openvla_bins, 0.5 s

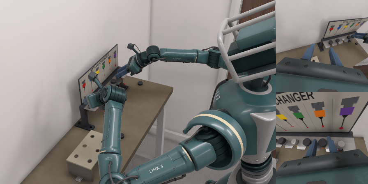R -94 -93 1542, -79 41 45, 16 -58 80, 34. L -175 25 1195, -47 7 88, 82 -33 47, 48. Base. Camera 982, 1 -81 -59

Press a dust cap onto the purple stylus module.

142 123 123 128 128 128 114 128 128 128 128 128 128 112 128 128 128
